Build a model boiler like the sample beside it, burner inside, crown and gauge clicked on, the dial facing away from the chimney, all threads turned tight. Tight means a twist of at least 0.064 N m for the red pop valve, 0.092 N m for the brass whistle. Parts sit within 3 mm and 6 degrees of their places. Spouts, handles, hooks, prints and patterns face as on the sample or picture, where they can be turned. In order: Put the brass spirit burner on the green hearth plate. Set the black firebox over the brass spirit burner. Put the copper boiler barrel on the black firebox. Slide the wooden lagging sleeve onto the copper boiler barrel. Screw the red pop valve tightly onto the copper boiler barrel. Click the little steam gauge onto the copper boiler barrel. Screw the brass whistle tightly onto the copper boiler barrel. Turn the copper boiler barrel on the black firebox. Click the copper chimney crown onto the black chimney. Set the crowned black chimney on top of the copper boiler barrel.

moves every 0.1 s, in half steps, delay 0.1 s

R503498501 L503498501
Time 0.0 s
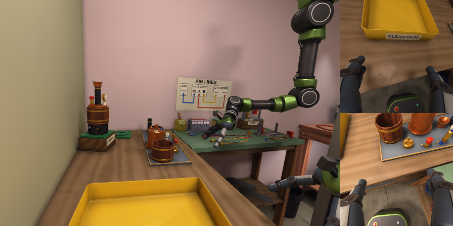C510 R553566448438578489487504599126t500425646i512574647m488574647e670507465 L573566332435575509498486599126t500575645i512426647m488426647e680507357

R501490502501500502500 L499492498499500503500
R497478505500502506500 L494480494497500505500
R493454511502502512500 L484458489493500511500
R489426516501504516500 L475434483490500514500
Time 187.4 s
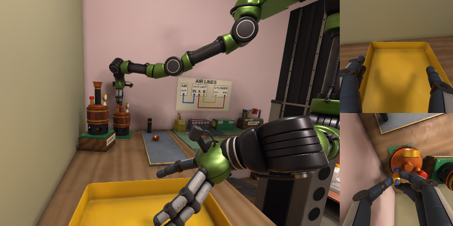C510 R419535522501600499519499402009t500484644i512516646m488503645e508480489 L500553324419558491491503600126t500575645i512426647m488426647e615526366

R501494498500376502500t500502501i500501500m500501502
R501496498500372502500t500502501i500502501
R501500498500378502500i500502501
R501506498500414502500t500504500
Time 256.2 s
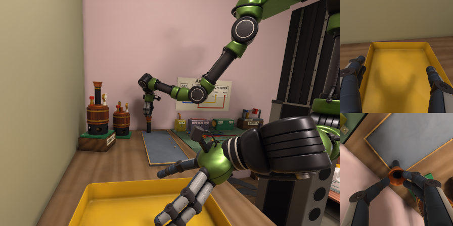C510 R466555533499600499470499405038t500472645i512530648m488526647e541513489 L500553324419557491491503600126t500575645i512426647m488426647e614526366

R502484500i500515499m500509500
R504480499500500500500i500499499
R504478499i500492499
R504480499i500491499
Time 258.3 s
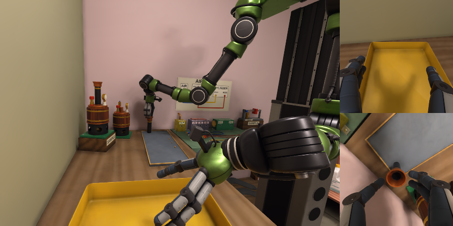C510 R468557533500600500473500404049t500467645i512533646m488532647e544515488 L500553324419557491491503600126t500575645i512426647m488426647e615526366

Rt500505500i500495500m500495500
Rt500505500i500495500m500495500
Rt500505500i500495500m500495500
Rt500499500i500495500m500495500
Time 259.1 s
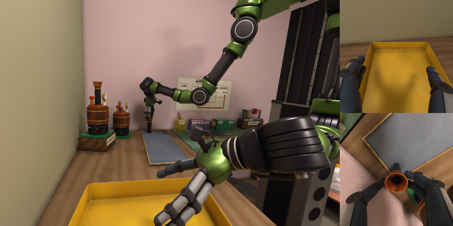C510 R468560533499600500473500404036t500472646i512525647m488525647e545515488 L500553324419557491491503600126t500575645i512426647m488426647e615526366

Rt500523491
Rt500523491i500482494m500480493
hold
R504496499
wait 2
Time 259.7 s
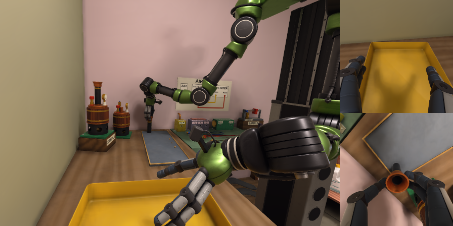C510 R468561533499600500473500404033t500475645i512525646m488525647e545515488 L500553324419558491491503600126t500575645i512426647m488426647e615526366

hold
R502480500
R501460498
R497426497
R494400493
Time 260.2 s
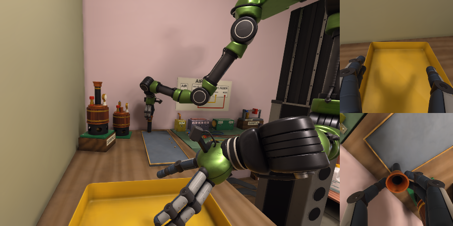C510 R468558533499600500473500404033t500475645i512525646m488525647e545515488 L500553324419558491491503600126t500575645i512426647m488426647e615526366

R481380490
R470372485500496500500
R456370480500492498500
R449372477500486498500
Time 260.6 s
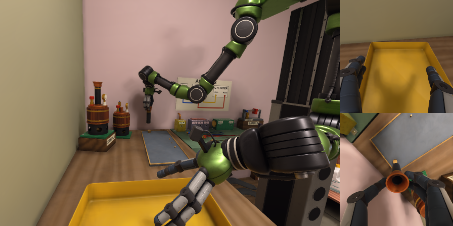C510 R465540532499600501474500403033t500475645i512525646m488525647e539512489 L500553324419557491491503600126t500575645i512426647m488426647e615526366

R440376473498484500500
R435380470498482500500
R429386467498482500500
R424390465498482500500
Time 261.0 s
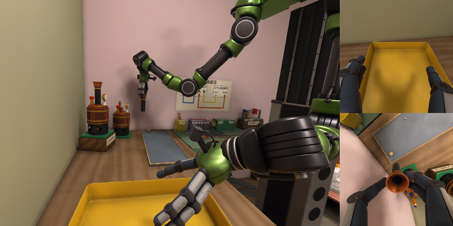C510 R455520528499600500482500402033t500475645i512525646m488525647e527503490 L500553324419558491491503600126t500575645i512426647m488426647e615526366

R415398462498482500500
R408408460498482500500
R401440455498484500500
R399476454500486502500
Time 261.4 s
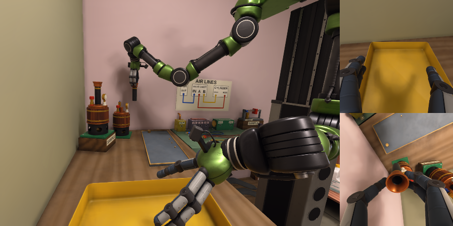C510 R441503522500600499493499400033t500475645i512525646m488525647e513489489 L500553324419558491491503600126t500575645i512426647m488426647e615526366

R417526462500492502500
R445564474
R473574488
R490560494
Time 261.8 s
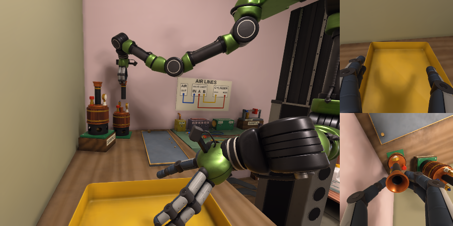C510 R426504515501600499499499400033t500475645i512525646m488525647e506478486 L500553324419558491491503600126t500575645i512426647m488426647e615526366

R500534498
hold
hold
hold
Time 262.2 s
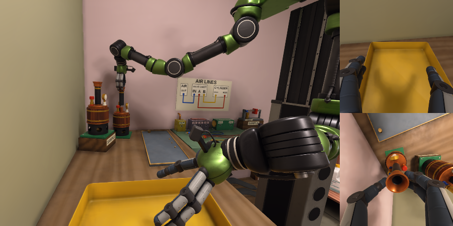C510 R424512515500600499499499400033t500475645i512525646m488525647e506479485 L500553324419558491491503600126t500575645i512426647m488426647e615526366

R504498499
Rt500522492i500481494
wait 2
R506504499
R506514499498500500500
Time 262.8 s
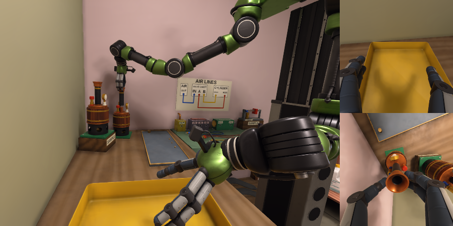C510 R424512515500600499499499400033t500475645i512525646m488525647e507480485 L500553324419558491491503600126t500575645i512426647m488426647e615526366

R506522499
R504524499
R504526499
R504528499
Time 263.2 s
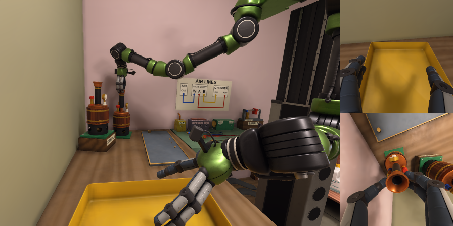C510 R424516515500600498499498400033t500475645i512525646m488525647e507481485 L500553324419558491491503600126t500575645i512426647m488426647e615526366

R504528499
R504524499
R504516499
hold
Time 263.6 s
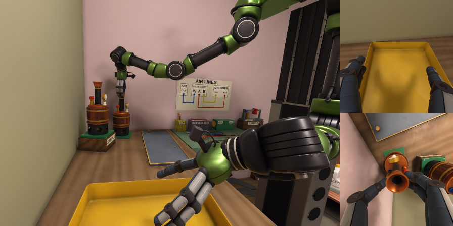C510 R424522515500600498499498400033t500475645i512525646m488525647e508482485 L500553324419558491491503600126t500575645i512426647m488426647e615526366

hold
R502498500t500519493i500483494m500482494
R502496500t500509498i500492498m500492498
R502482500t500499500i500501500m500501500
R504464499500500502500t500498500i500502500m500502500
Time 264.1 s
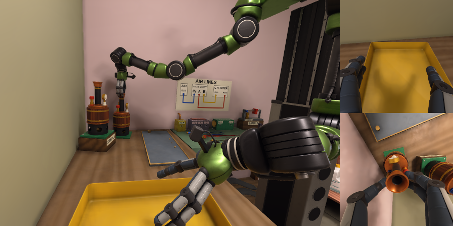C510 R424522515500600498499498400033t500475645i512525646m488525647e508483485 L500553324419557491491503600126t500575645i512426647m488426647e615526366

R504434501502500508500t500498500i500503500m500503500
R508412500504500516500t500497500i500504500m500504500
R520396497506500525500t500493500i500507500m500508500
R533398492508500535500t500493500
